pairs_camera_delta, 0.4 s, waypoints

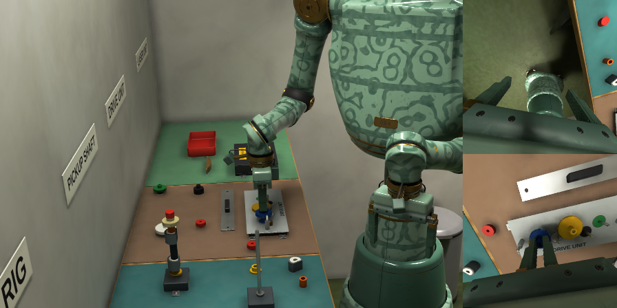R 85 137 1632, 6 93 37, -1 -37 93, 13. L 360 192 1291, 6 92 38, -82 -17 54, 110. Base. Camera 808, -6 -92 -38

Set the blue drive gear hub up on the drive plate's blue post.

R: position x=+1 y=+11 z=+4 grip=-12 | L: position x=+0 y=+0 z=+0 | base forward=+0 left=+0 turn_left=+0.0
